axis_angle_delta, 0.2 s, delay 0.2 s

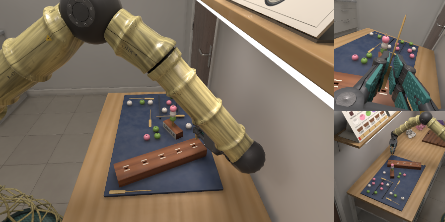R 409 -876 179, 72 61 -32, 62 -78 -10, 11. Base. Camera -141 -918 647, 77 23 -59, 29 -96 0

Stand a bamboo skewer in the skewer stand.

position: 0.4 0.6 -3.0; rotation: 0.37 -0.93 0.04 15.9; gripper: 0.0
base: 0.0 0.0 0.0
